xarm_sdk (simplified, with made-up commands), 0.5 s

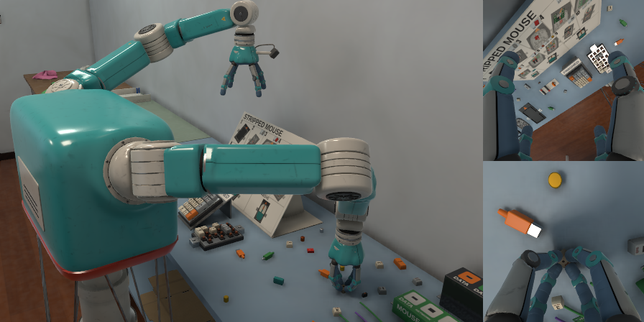R 475 -353 18, 0 -1 -100, -8 -100 1, 10, tips 0 -11 123, 12 0 123, 0 12 123, -11 0 124. L 513 127 406, 0 0 -100, 0 -100 0, 126, tips 0 73 123, 73 0 123, 0 -73 123, -73 0 123. Base. Camera -262 -961 702, 54 76 -37, 82 -57 1
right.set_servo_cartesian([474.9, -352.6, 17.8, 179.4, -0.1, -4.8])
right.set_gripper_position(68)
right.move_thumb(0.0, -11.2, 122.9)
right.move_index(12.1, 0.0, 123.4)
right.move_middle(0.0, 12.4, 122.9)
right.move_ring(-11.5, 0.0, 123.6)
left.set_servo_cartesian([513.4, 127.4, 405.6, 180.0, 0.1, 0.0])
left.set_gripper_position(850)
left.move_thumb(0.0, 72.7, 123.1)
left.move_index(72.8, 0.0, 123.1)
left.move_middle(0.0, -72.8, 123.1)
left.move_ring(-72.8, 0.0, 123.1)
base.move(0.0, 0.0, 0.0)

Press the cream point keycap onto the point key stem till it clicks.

right.set_servo_cartesian([452.8, -305.5, 74.5, 179.7, -0.4, -19.2])
right.set_gripper_position(0)
right.move_thumb(0.0, -4.7, 119.9)
right.move_index(0.3, 0.0, 117.8)
right.move_middle(0.0, 2.6, 118.2)
right.move_ring(0.4, 0.0, 118.1)
left.set_servo_cartesian([513.3, 127.4, 405.6, 180.0, 0.1, 0.0])
base.move(0.2, 0.0, 0.0)
